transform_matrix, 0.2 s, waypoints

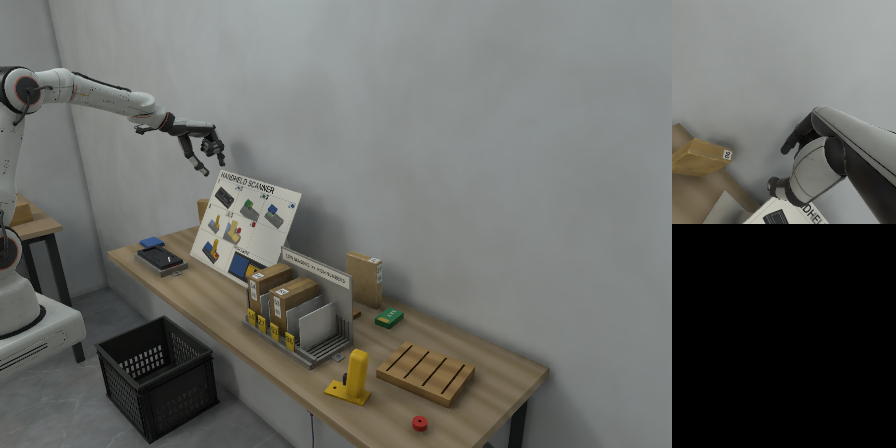R 791 52 271, 20 -35 -91, 96 -11 25, 29, tips 22 32 177, 21 102 178, 9 62 105, -14 57 94, -30 55 85. Base. Camera -334 -1161 643, 79 51 -35, 53 -85 -3
matrix: 0.186 0.963 0.196 0.791 0.929 -0.108 -0.353 0.052 -0.319 0.248 -0.915 0.271; gripper: 0.029; thumb: 0.022 0.032 0.177; index: 0.021 0.102 0.178; middle: 0.009 0.062 0.105; ring: -0.014 0.057 0.094; little: -0.030 0.055 0.085
base: 0.000 0.000 0.000

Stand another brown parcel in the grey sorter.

matrix: 0.033 0.983 0.182 0.811 0.938 0.033 -0.346 0.087 -0.346 0.182 -0.921 0.237; thumb: 0.021 0.032 0.177; index: 0.021 0.101 0.179; ring: -0.014 0.057 0.093
